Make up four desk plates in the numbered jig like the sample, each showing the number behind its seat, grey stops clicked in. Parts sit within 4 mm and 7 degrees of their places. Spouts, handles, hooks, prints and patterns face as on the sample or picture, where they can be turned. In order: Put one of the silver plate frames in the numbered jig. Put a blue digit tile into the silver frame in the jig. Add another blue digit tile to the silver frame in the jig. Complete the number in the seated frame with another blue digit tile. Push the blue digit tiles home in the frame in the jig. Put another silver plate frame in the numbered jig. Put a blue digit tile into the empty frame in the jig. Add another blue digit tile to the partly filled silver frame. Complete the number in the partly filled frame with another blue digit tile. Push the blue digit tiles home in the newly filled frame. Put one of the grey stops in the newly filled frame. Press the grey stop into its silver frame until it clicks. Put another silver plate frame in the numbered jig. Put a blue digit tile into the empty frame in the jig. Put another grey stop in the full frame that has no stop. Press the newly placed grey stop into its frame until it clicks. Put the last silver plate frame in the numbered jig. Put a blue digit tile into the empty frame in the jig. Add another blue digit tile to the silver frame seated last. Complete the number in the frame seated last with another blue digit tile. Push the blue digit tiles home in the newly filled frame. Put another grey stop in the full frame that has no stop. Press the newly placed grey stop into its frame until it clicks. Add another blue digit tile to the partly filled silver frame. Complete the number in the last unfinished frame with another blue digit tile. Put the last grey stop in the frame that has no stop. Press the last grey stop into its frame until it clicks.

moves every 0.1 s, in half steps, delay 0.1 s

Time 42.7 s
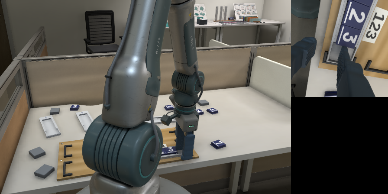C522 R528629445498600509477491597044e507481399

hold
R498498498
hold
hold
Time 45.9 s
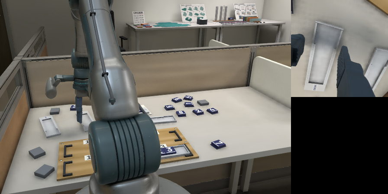C522 R432626493490599495410489458063e464500429

hold
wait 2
R502498500
hold
hold
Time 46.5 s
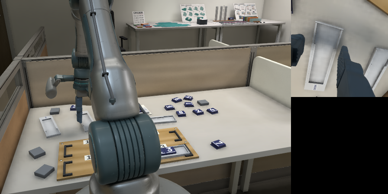C522 R432626493490599495410489458063e464500429

hold
R500510500
R498522500
R498526500
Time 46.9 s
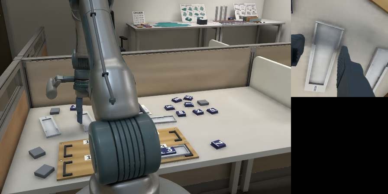C522 R432629494490599495410489458063e463501431

R500522500
R502516498
R500506498502500500484
R500500498
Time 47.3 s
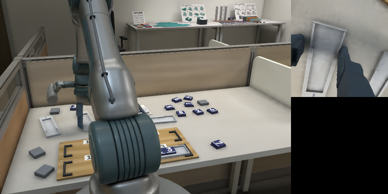C522 R432633494490599495410489458063e463503432

R502498498
hold
hold
hold
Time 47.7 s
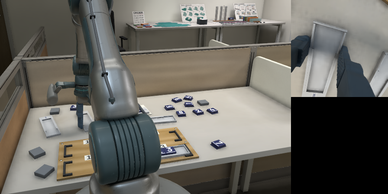C522 R433633494490599496410489458053e463503432

hold
R502476498500498502490
R504456494500496502500
R513442481500484500500
R526444463500470500500
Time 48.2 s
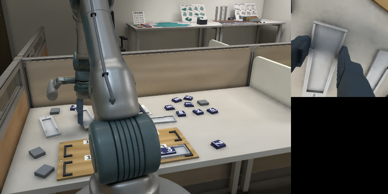C522 R434625492490599495413488453053e465498428

R540454442500450500500
R553468424498434500500
R562480412498424498500
R568490405500418498500
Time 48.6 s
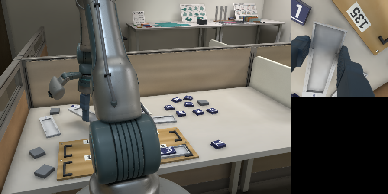C522 R444618477493599491443489419053e471489417

R570502401500414500500
R568512403498416500500
R560522414498424498500
R551530428498436498500
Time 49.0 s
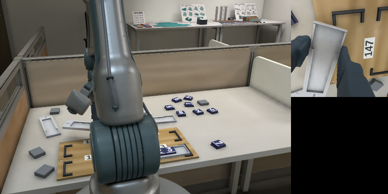C522 R459621457499599489501489401053e476483407

R538534445500454498500
R525530465500472498500
R511518482500486500500
hold
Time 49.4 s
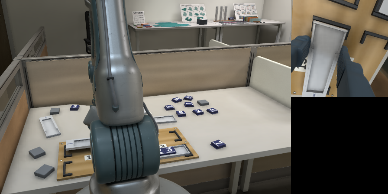C522 R465627449503599489525489404053e476483407

R500498496500500500500
hold
hold
R498500498
R498504498
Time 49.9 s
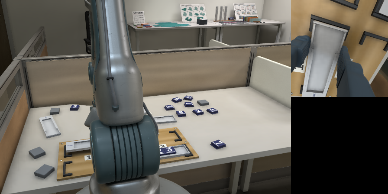C522 R465628449503599489525489404053e476483408

R498512498
R498518498
R500512498
R500504498500500500510
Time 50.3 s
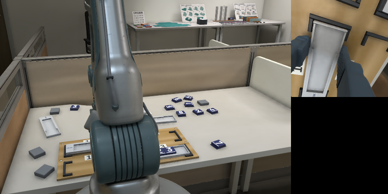C522 R464631449503599489525489404053e475484410

R500500498500500500508
hold
hold
hold
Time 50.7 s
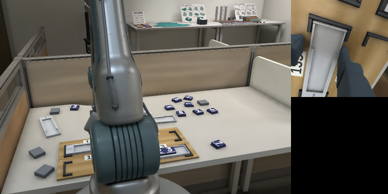C522 R464631449503599490525489404062e475484410

hold
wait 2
R500480498500502500500
R502462500500504500483
R501450520500510502500
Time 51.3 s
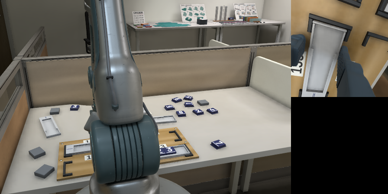C522 R464628449503599490524489404061e476483407

R498450544498520502500
R497460574498534502500
R496474598500546502500
R497484616502554502500
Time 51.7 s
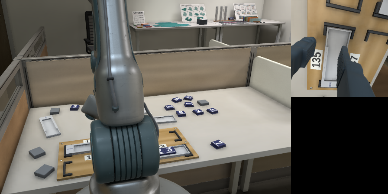C522 R464619461499599488505489401044e478484410

R497492624502558502500
R497496626502558502500
R495498626502558502500
R495498626504558502500
